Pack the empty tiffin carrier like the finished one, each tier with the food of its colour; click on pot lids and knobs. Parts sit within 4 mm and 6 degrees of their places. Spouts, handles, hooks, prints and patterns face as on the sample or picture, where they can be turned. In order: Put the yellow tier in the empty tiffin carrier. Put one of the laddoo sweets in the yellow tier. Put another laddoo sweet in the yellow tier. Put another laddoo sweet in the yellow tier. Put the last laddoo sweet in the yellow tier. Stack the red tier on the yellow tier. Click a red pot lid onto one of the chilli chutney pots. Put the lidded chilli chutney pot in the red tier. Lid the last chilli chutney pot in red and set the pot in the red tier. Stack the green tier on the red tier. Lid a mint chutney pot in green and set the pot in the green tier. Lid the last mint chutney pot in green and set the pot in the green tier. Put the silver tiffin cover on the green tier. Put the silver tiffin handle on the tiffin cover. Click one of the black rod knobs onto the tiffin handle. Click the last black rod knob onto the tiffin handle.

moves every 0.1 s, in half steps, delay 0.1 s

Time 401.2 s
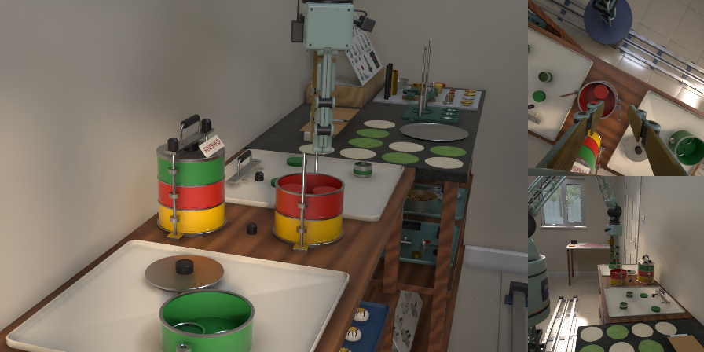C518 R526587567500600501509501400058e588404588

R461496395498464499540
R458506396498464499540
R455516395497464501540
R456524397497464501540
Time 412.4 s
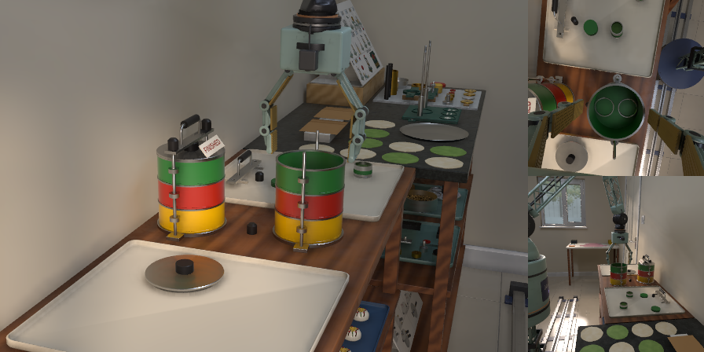C518 R525601593500600500595500470150e577411603

R509494589
R508508602
R509518604
R509522604
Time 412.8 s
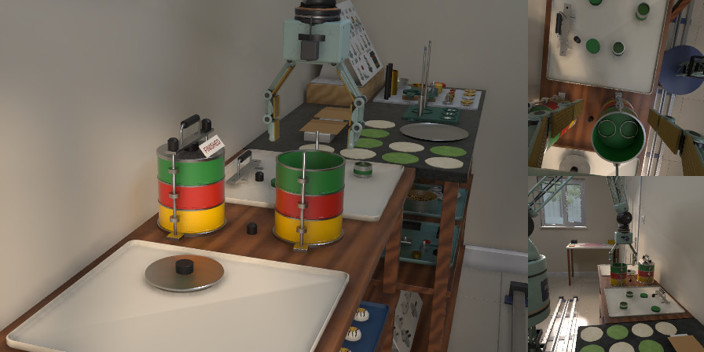C518 R527601610500600499595500470150e577409613

R506524605503500499460
R504526605503500499460
R504530605504502500460
R504532605
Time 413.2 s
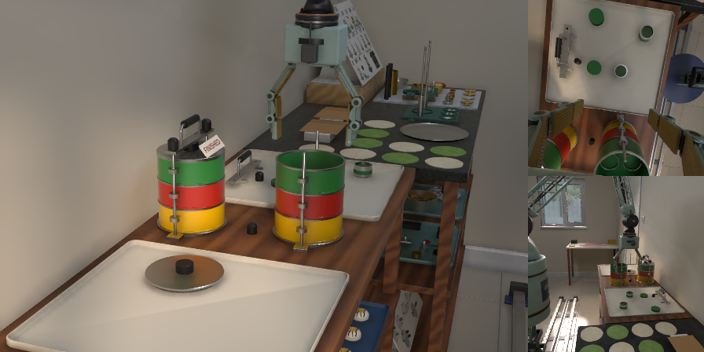C518 R528607635500600498595499469140e572414633

R502532604504500502460
R500530605504500502460
R500532605504500500460
R498532604504500500464
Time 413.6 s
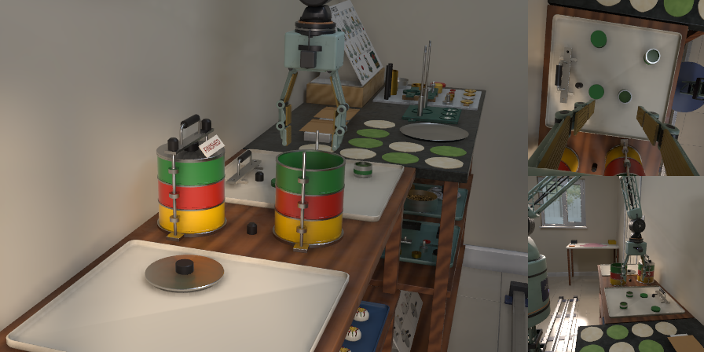C518 R528613654500600498595500469096e570418645

R496534603
R493532604
R492532602
R490532603
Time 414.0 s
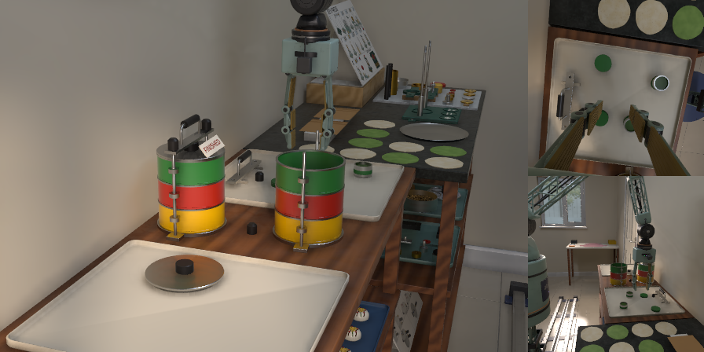C518 R527621678500600498595499469067e568426665

R486534601
R484532596
R482530586
R485524563504502502500
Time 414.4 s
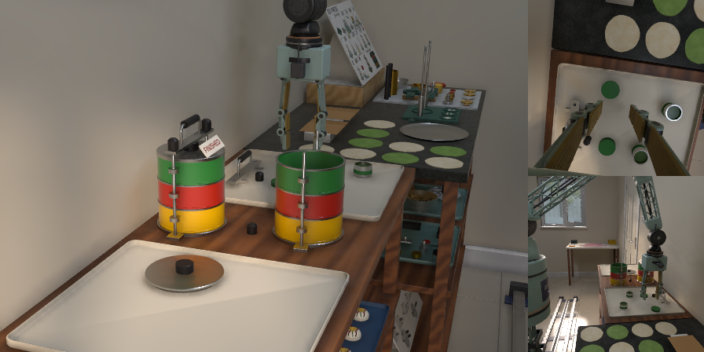C518 R525626696501600498595499469067e567432676

R486520542
R494512519
hold
hold
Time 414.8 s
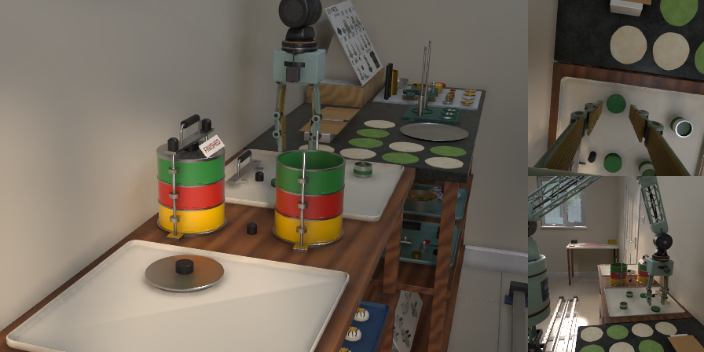C518 R523630704500600499595499469067e566438683

hold
hold
R498500499
hold
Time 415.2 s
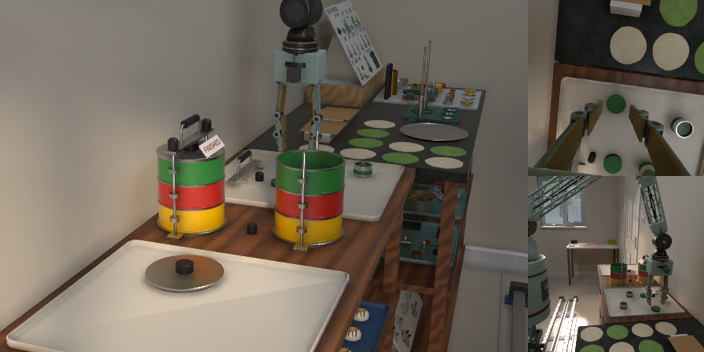C518 R523630703500600500595500469067e566438682

hold
hold
R500516500
R500532500
R498540499
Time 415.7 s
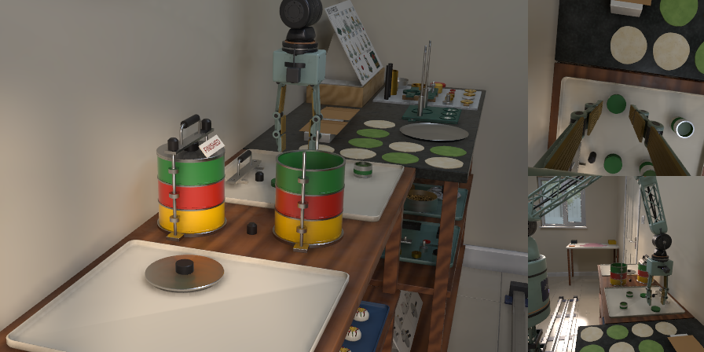C518 R523631703500600500595500469067e566438683

R501534498
R501518498
hold
R500500500
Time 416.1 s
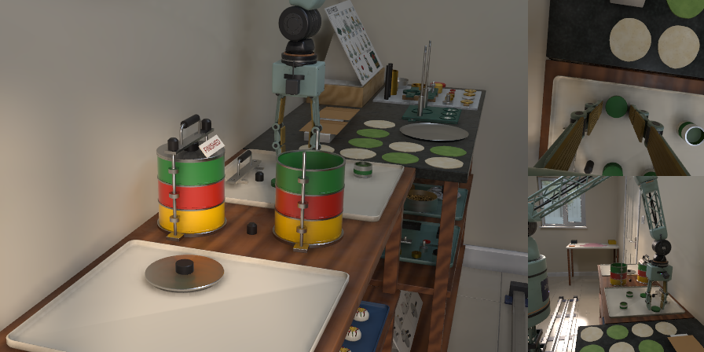C518 R522638703500600500595500469067e562444684

R500500500500500500477
hold
hold
hold
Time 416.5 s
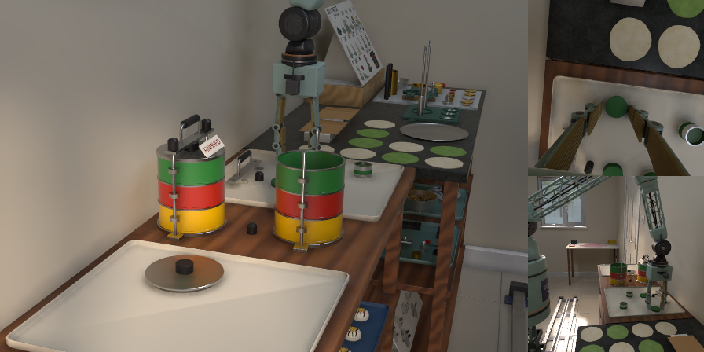C518 R522637703500600500595500469054e562444684

hold
hold
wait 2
R505486498500502500500
R512470497500504500500
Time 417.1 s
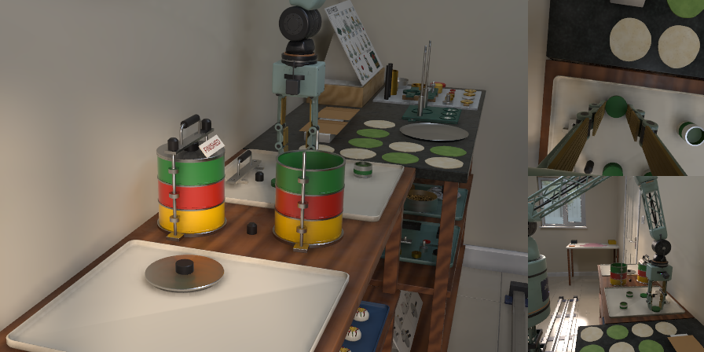C518 R523637703500600500595500468052e562444684

R527458488500514500500
R539458480498524499500
R552462472499530497500
R558464469499532497500
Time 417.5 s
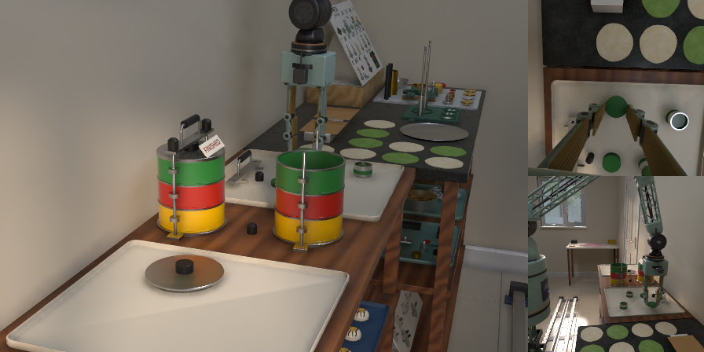C518 R529629700499600500590501457052e567436682

R559468465499532497500
R558472462499534497500
R557474460499534497500
R557476460497532497500
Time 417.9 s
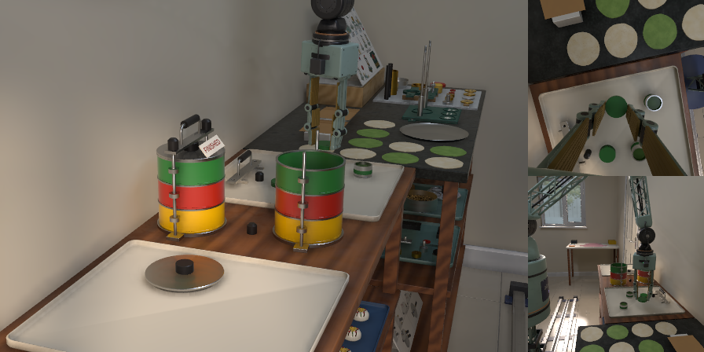C518 R543622692499600501575502434052e574424677

R555478461497530497500
R551484464497526497500
R540494469499518497500
R529500480499510497500
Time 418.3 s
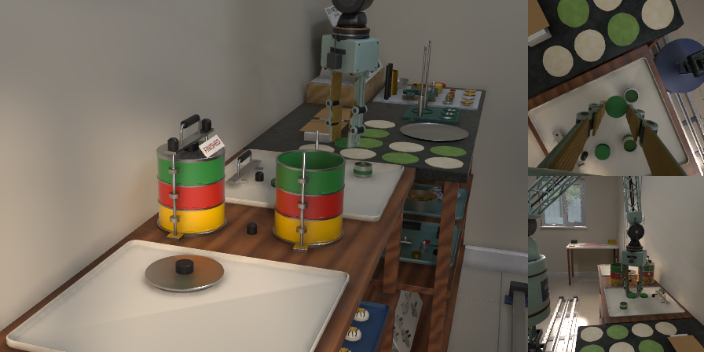C518 R553618684499600501561501421052e578419673

R514504489
hold
hold
hold
